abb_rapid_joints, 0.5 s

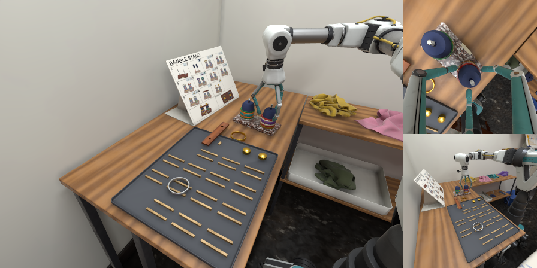R joints 106 82 -100 113 -94 96 20, 410 -413 80, -8 -13 -99, -98 -17 10, 72, tips 0 -42 199, 33 21 198, -40 21 200. Torso joints 251. Camera 270 389 485, 42 -71 -56, -85 -52 1
MoveAbsJ [106.4,82.1,-100.2,112.8,-93.9,96.4,20.4], vmax, fine, tool0;
g_MoveTo 71.6;
Set_thumb [0.0,-42.3,199.0];
Set_index [32.9,20.9,197.7];
Set_middle [-40.3,20.6,200.0];
Set_torso [251.0];

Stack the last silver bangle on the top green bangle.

MoveAbsJ [111.9,81.7,-101.9,112.8,-91.7,99.5,20.5], vmax, fine, tool0;
g_MoveTo 73.2;
Set_thumb [0.0,-42.8,199.0];
Set_index [37.1,21.1,199.2];
Set_middle [-37.9,22.0,200.0];
